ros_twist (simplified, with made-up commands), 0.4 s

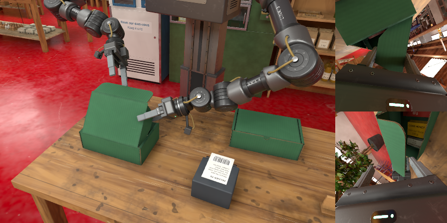R 435 -72 244, 56 57 -61, -66 -15 -74, 98. L 468 69 139, 49 -78 -39, 76 17 63, 70. Base. Camera 1038 536 665, -69 -45 -56, -55 83 1

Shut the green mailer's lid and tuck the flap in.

right_twist: {linear: {x: -0.013, y: 0.007, z: 0.032}, angular: {x: -0.18, y: 0.26, z: -0.04}}
right_gripper: {position: 0.098}
left_twist: {linear: {x: 0.000, y: -0.002, z: -0.003}, angular: {x: 0.00, y: 0.00, z: 0.00}}
left_gripper: {position: 0.063}
cmd_vel: {linear: {x: 0.000, y: 0.000}, angular: {z: 0.000}}
